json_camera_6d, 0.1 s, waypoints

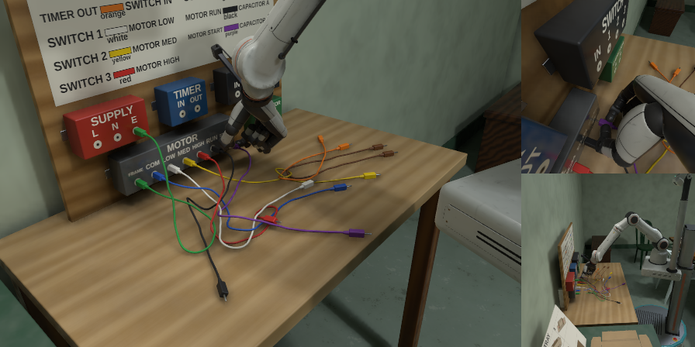R -65 -58 1058, -51 70 50, 62 -11 78, 0, tips 27 51 155, 26 79 156, 9 64 89, -15 62 79, -32 59 72. Base. Camera 497, -4 -88 -48
{"arm": {"position": [-0.065, -0.058, 1.058], "rotation": [-0.598, -0.707, 0.377, 0.618, -0.107, 0.779], "gripper": 0.000, "thumb": [0.027, 0.051, 0.155], "index": [0.026, 0.079, 0.156], "middle": [0.009, 0.064, 0.089], "ring": [-0.015, 0.062, 0.079], "little": [-0.032, 0.059, 0.072]}, "base": [0.000, 0.000, 0.000]}

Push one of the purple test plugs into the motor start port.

{"arm": {"position": [-0.066, -0.057, 1.060], "rotation": [-0.597, -0.706, 0.381, 0.618, -0.102, 0.779], "gripper": 0.001, "thumb": [0.028, 0.060, 0.151], "index": [0.027, 0.071, 0.152], "middle": [0.009, 0.064, 0.089], "ring": [-0.015, 0.062, 0.079], "little": [-0.031, 0.060, 0.071]}, "base": [0.000, 0.000, 0.001]}
